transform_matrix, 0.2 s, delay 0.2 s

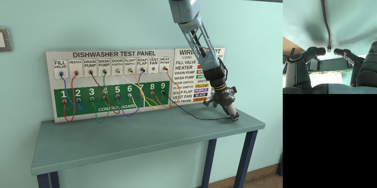R 493 -326 16, -25 -43 -87, 79 -61 7, 23, tips 0 -24 158, 30 125 157, 0 22 160, -30 124 157. Camera 118 626 450, 70 -62 -34, -66 -75 3
matrix: 0.560 0.790 -0.249 0.493 0.669 -0.608 -0.427 -0.326 -0.489 0.072 -0.869 0.016; gripper: 0.023; thumb: 0.000 -0.024 0.158; index: 0.030 0.125 0.157; middle: 0.000 0.022 0.160; ring: -0.030 0.124 0.157

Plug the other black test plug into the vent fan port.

matrix: 0.551 0.796 -0.251 0.493 0.668 -0.601 -0.439 -0.325 -0.500 0.074 -0.863 0.002; gripper: 0.013; thumb: 0.000 -0.019 0.158; middle: 0.000 0.017 0.160; ring: -0.030 0.125 0.156
